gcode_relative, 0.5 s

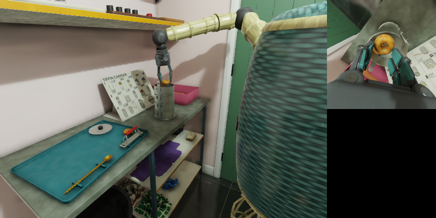R 642 -432 260, -3 -19 -98, 93 36 -10, 48. Base. Camera 193 504 471, 42 -83 -37, -90 -44 -3

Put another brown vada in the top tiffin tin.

G91 G1 X11.7 Y0.2 Z-3.0 A-0.1 B0.1 C-1.9 S45.5
M100 (base) -0.2 0.0 -0.1
